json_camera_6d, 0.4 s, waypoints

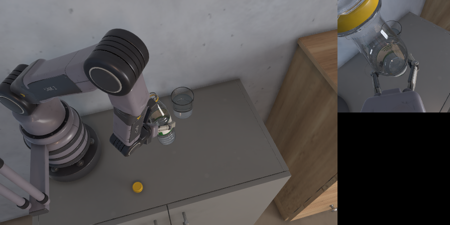R -22 30 865, 42 -20 89, 90 19 -38, 59. Camera 853, -6 -57 -82
{"arm": {"position": [-0.022, 0.030, 0.865], "rotation": [0.090, -0.963, -0.254, 0.904, 0.186, -0.384], "gripper": 0.059}}

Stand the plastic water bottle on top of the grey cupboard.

{"arm": {"position": [-0.061, 0.053, 0.882], "rotation": [0.132, -0.951, -0.279, 0.959, 0.194, -0.208], "gripper": 0.055}}
